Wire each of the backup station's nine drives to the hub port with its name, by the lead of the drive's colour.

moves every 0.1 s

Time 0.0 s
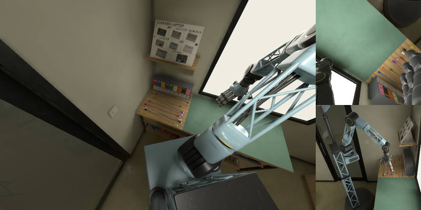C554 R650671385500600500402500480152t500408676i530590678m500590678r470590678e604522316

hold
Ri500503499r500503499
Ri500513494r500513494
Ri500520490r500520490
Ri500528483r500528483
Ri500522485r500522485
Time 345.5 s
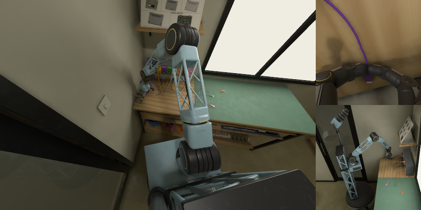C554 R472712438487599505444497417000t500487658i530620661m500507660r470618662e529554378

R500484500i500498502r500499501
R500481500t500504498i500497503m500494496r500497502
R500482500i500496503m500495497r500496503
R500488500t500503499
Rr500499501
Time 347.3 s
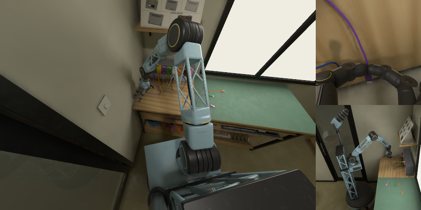C554 R472703438487599505444497417000t500487658i530626655m500508661r470626656e532549374

R515456496500505500500
R524449500500511500500
R536458511501523501500
R545472523501533501500
R550483529501538501500
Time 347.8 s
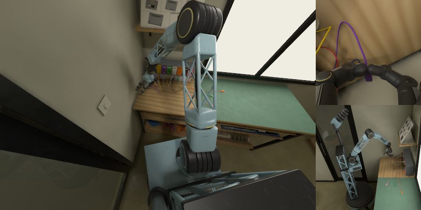C554 R486683441488599510422497437000t500487658i530626655m500508661r470626656e538535362

R550484530501539500500
R550484529502539500500
R549485531502538500500
R546490536502534499500
R541496543502529499500
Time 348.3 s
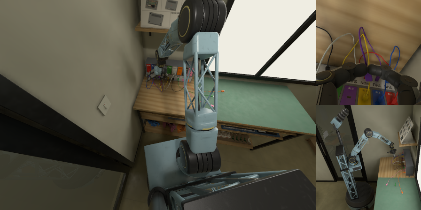C554 R512675457497598517400498499000t500487658i530626655m500508661r470626656e537533360

R528507549501517499500
R516515550e496533532
R507515540
R502510526
R501504511
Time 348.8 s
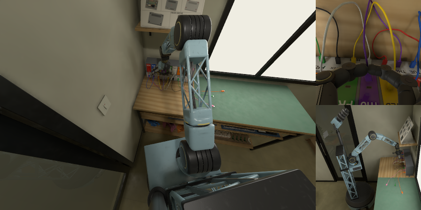C554 R521680478501598518401498514000t500487658i530626655m500508661r470626656e536546372

R501502504501500500500
hold
hold
R500497504501500499500
R500496508
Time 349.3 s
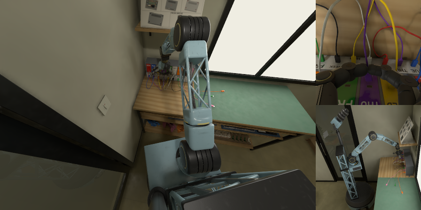C554 R521680480501598519401499515000t500487658i530626655m500508661r470626656e536547373

R500498509
R501502508
R501503506
R501502504
R501501503
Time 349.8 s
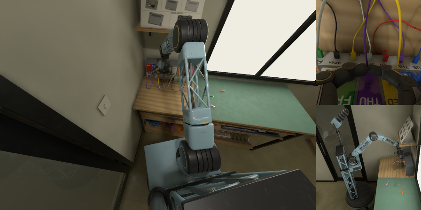C554 R521681483502598519401499515000t500487658i530626655m500508661r470626656e535549375

R501500503
R500500503
R500499503
R498499504
R496499504
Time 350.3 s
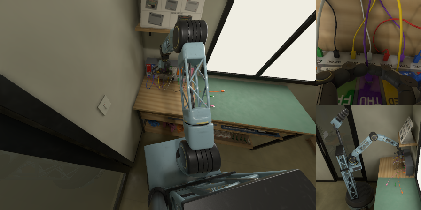C554 R521681484502598519401499515000t500487658i530626655m500508661r470626656e535550375

R495499505
R496498505
R498499505
hold
hold
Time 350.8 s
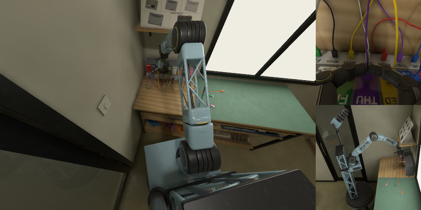C554 R520681485502598519401499515000t500486658i530626655m500508661r470626656e535550376

R500499506
R500499509
R501500510
R501499512
R501499514
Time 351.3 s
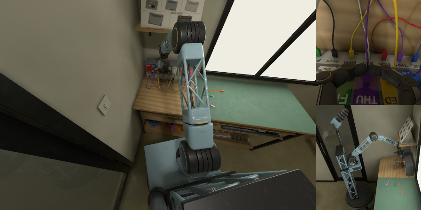C554 R520681486502598518401499515000t500486658i530626655m500508660r470626656e535551377

R501499516
R501500516
R501501515
R500502505
R500500500
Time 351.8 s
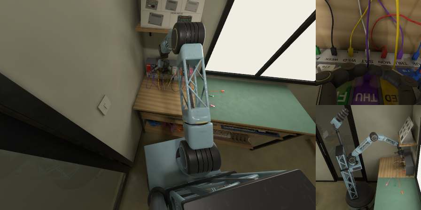C554 R520680487502598519401499516000t500486658i530626655m500508661r470626656e534552377

R500501499
hold
hold
Rt500501500i500499502m500503499r500499501
Rt500497500m500507499
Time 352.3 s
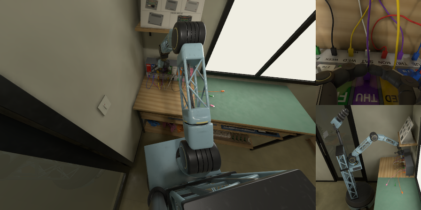C554 R520680486502598519401499515000t500487658i530626655m500510660r470625656e535551376

Rt500493500m500511499
Rt500492500m500508500
Rm500504500
Rt500498500
Rm500499500
Rt500501500
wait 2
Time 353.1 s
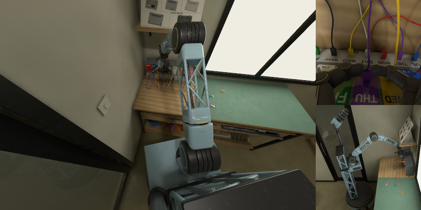C554 R520681486502598519401499515014t500480658i530625657m500517660r470625657e535551376

R499490493
R498481483
R494476464
R494480448499501500500
R508489442499509500500
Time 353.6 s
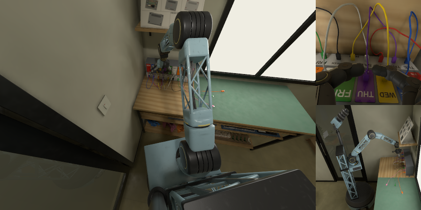C554 R518673474502598519401499515014t500480658i530625657m500517660r470625657e534540366

R527498446499518500500
R545506455499526501500
R556508462498530501500
R561509465498533501500
R561510466498533501500
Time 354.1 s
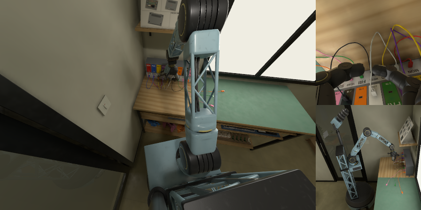C554 R539675451508598516417498556014t500480658i530625657m500517660r470625657e535528354

R560509466499533500500
R561509466499533500500
R561509466499532501500
R562509466499532501500
R562508466499533501500
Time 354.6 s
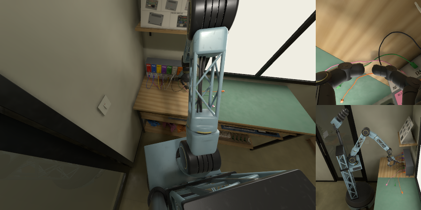C554 R570679433513599509461497592014t500480658i530625657m500517660r470625657e540525351

R560509466499533500500e508502503
R560510466500532500500e510503505
R561512467500531500500e514505508
R562514470500531501500e520509512
R562519472500530501500
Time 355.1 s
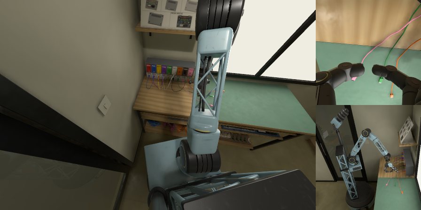C554 R601685416514599500518497598014t500480658i530625657m500517660r470625657e548528354

R561525475500528500500
R559528479500526500500
R548534484500520500500
R534538489501514500500
R516533494501507499500
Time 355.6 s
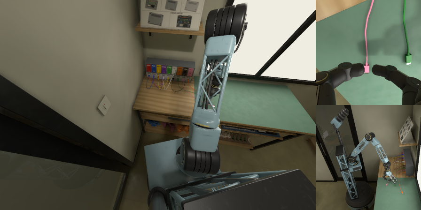C554 R627700405512599495555498583014t500480658i530625657m500517660r470625657e563539365

R505523498
R500512500
R499504500500500500500
hold
hold
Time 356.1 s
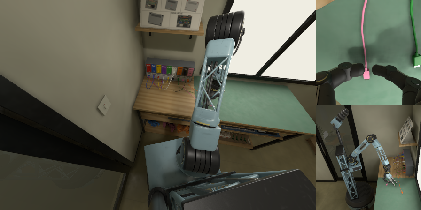C554 R628707405513599495557497582014t500480658i530625657m500517660r470625657e566543368

R500500500
hold
R500501499501499500500
R500502498501498501500
R501503497502497502500
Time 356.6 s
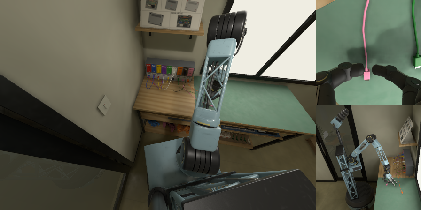C554 R628707405512599496556497583014t500480658i530625657m500517660r470625657e567543368

R502504498502497502500
R502504497502497502500
R501504497502497502500
R501504497503497502500
R501504497503496502500
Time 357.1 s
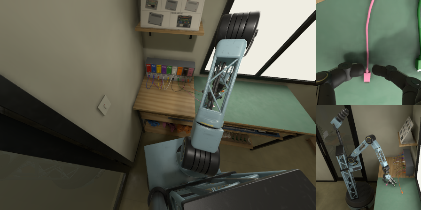C554 R629710403509600501551495586014t500480658i530625657m500517660r470625657e575542365

R501503497502497502500
R502503498
R502503499
R503503499
R503502499
